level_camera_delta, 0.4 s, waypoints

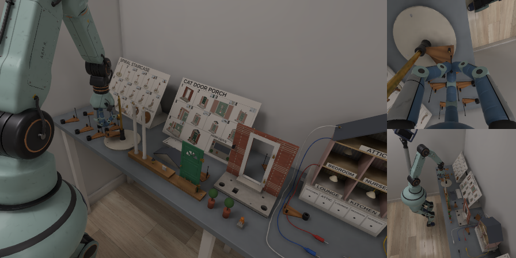R -344 511 817, -3 100 0, -99 -3 -13, 0, tips 0 -8 145, 7 4 146, -7 4 146. Base. Camera 1418, 5 52 85, 100 -10 0

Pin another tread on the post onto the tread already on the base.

R500505500501500498501t500507497i491495495m509495495 B500500500
